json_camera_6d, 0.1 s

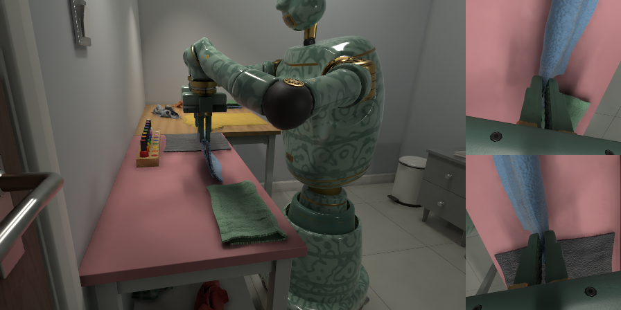R -112 -108 960, -1 95 31, -98 5 -20, 6. L -76 -47 780, -2 95 32, 98 -5 21, 5. Base. Camera 1132, 2 -95 -32
{"right": {"position": [-0.112, -0.108, 0.960], "rotation": [0.201, 0.310, -0.929, -0.979, 0.050, -0.196], "gripper": 0.006}, "left": {"position": [-0.076, -0.047, 0.780], "rotation": [-0.211, -0.313, 0.926, 0.977, -0.052, 0.205], "gripper": 0.005}, "base": [0.000, 0.000, 0.000]}

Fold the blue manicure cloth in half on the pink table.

{"right": {"position": [-0.112, -0.121, 0.955], "rotation": [0.201, 0.310, -0.929, -0.979, 0.052, -0.195], "gripper": 0.007}, "left": {"position": [-0.076, -0.061, 0.776], "rotation": [-0.211, -0.312, 0.926, 0.977, -0.055, 0.204], "gripper": 0.006}, "base": [0.000, 0.000, 0.000]}
